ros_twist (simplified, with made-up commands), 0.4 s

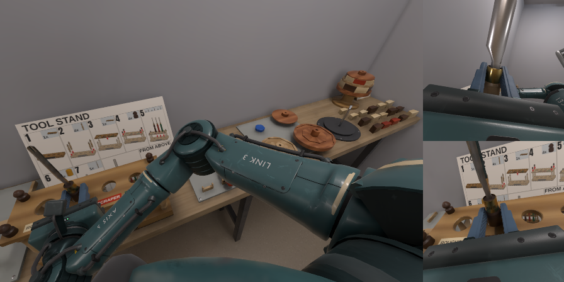R 460 168 144, 98 8 -17, 9 -100 1, 27. L 336 342 506, 46 -83 32, -87 -48 1, 26. Base. Head -25 42. Camera 106 -35 525, 67 -31 -67, -42 -91 0

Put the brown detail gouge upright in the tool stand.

right_twist: {linear: {x: -0.001, y: 0.000, z: 0.000}, angular: {x: -0.01, y: 0.00, z: 0.00}}
right_gripper: {position: 0.042}
left_twist: {linear: {x: 0.000, y: 0.000, z: 0.000}, angular: {x: 0.00, y: 0.00, z: 0.00}}
left_gripper: {position: 0.000}
cmd_vel: {linear: {x: 0.000, y: 0.000}, angular: {z: 0.000}}
head: {pan: 0.00, tilt: 0.00}
